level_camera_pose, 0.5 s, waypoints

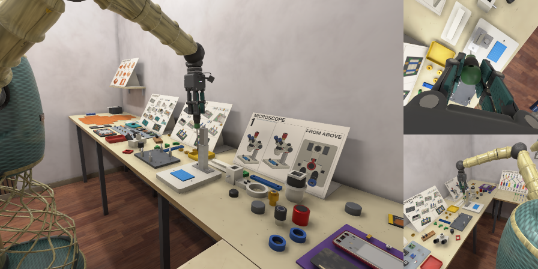R -20 126 906, 6 100 -7, -59 -2 -81, 30. Base. Camera 393, 0 25 97, 100 -2 0
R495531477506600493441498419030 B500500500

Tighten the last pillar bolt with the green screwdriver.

R493542474508599492484493402018
